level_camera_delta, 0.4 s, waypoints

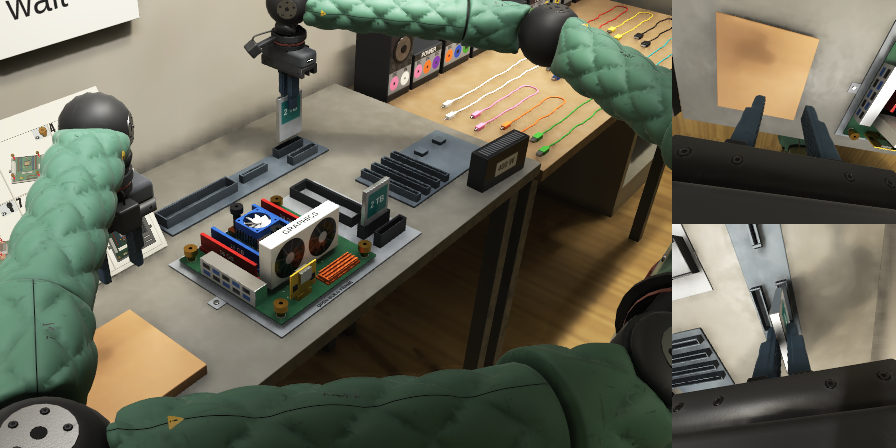R -74 696 1441, 0 100 0, -76 0 65, 9. L -273 648 819, 1 100 0, 65 0 76, 42. Camera 823, 2 57 82, 100 -3 0

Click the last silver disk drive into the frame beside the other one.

R553391418500500500491 L500500499500500500500
